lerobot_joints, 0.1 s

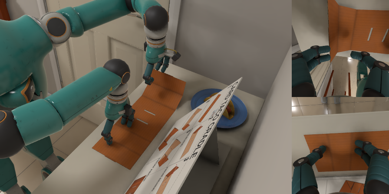R joints 120 14 -77 77 96 -88 -7, 420 157 17, 0 1 -100, -9 100 1, 73, tips 0 -46 145, 12 44 146, -12 45 146. L joints 63 95 -21 118 -82 107 -42, 400 389 88, 0 13 -99, 9 -99 -13, 45, tips 0 32 130, 12 -30 131, -12 -31 131. Torso joints 416. Base. Camera 797 -266 686, -41 61 -68, 81 59 5
{"right_j1.pos": 119.9, "right_j2.pos": 14.2, "right_j3.pos": -76.6, "right_j4.pos": 77.2, "right_j5.pos": 96.3, "right_j6.pos": -88.0, "right_j7.pos": -6.5, "right_grip.pos": 58, "right_thumb_x.pos": 0.0, "right_thumb_y.pos": -45.9, "right_thumb_z.pos": 145.3, "right_index_x.pos": 11.5, "right_index_y.pos": 44.1, "right_index_z.pos": 146.1, "right_middle_x.pos": -11.5, "right_middle_y.pos": 45.1, "right_middle_z.pos": 146.1, "left_j1.pos": 62.7, "left_j2.pos": 95.1, "left_j3.pos": -21.3, "left_j4.pos": 118.1, "left_j5.pos": -81.8, "left_j6.pos": 107.0, "left_j7.pos": -41.6, "left_grip.pos": 36, "left_thumb_x.pos": 0.0, "left_thumb_y.pos": 32.1, "left_thumb_z.pos": 129.5, "left_index_x.pos": 11.5, "left_index_y.pos": -30.2, "left_index_z.pos": 131.1, "left_middle_x.pos": -11.5, "left_middle_y.pos": -30.6, "left_middle_z.pos": 130.5, "t1.pos": 416.3, "forward.pos": 0.0, "left.pos": 0.0, "turn_left.pos": 0.0}

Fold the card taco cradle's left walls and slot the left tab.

{"right_j1.pos": 118.9, "right_j2.pos": 13.7, "right_j3.pos": -77.3, "right_j4.pos": 76.6, "right_j5.pos": 95.8, "right_j6.pos": -87.4, "right_j7.pos": -6.9, "right_grip.pos": 62, "right_thumb_x.pos": 0.0, "right_thumb_y.pos": -48.0, "right_thumb_z.pos": 145.6, "right_index_x.pos": 11.5, "right_index_y.pos": 46.8, "right_index_z.pos": 146.5, "right_middle_x.pos": -11.5, "right_middle_y.pos": 47.0, "right_middle_z.pos": 146.4, "left_j1.pos": 73.1, "left_j2.pos": 89.4, "left_j3.pos": -29.6, "left_j4.pos": 119.6, "left_j5.pos": -84.1, "left_j6.pos": 113.1, "left_j7.pos": -35.3, "left_grip.pos": 35, "left_thumb_x.pos": 0.0, "left_thumb_y.pos": 32.1, "left_thumb_z.pos": 130.1, "left_index_x.pos": 11.5, "left_index_y.pos": -28.4, "left_index_z.pos": 130.8, "left_middle_x.pos": -11.5, "left_middle_y.pos": -30.6, "left_middle_z.pos": 130.3, "t1.pos": 418.8, "forward.pos": 0.0, "left.pos": 0.0, "turn_left.pos": 0.0}
